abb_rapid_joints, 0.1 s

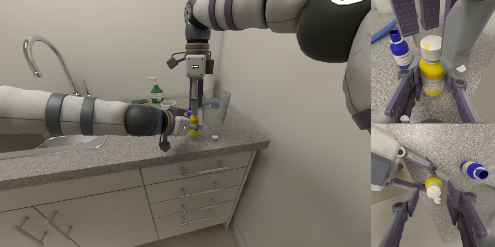R joints 151 2 32 47 -23 -94 132, 495 -129 144, -1 0 -100, 93 -36 0, 46. L joints 129 17 69 102 -134 -26 75, 497 -130 67, 55 -70 -45, -78 -62 0, 32. Torso joints 415. Camera 124 -19 297, 85 -18 -50, -21 -98 0
T_ROB_R: MoveAbsJ [150.9,1.9,31.8,47.0,-22.7,-94.1,132.2], vmax, fine, tool0;
T_ROB_R: g_MoveTo 45.8;
T_ROB_L: MoveAbsJ [128.7,16.8,68.7,102.4,-134.4,-26.3,74.7], vmax, fine, tool0;
T_ROB_L: g_MoveTo 31.9;
Set_torso [415.4];

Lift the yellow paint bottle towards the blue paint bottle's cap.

T_ROB_R: MoveAbsJ [151.8,2.2,30.4,50.7,-21.9,-90.8,137.9], vmax, fine, tool0;
T_ROB_L: MoveAbsJ [128.8,16.9,68.6,102.3,-134.1,-25.7,74.5], vmax, fine, tool0;
T_ROB_L: g_MoveTo 22.2;
